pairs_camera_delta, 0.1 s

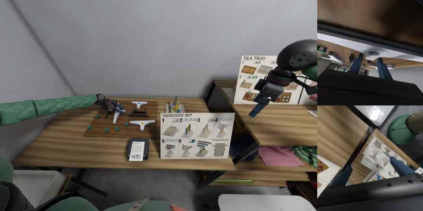R 421 4 461, 0 73 68, -66 51 -55, 110. L -316 43 941, 70 44 56, -16 -67 73, 41. Base. Camera 700, 0 -73 -68

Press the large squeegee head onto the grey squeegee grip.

R: position x=+0 y=+0 z=+0 | L: position x=+0 y=+0 z=+0 grip=-40 | base forward=+0 left=+0 turn_left=+0.0
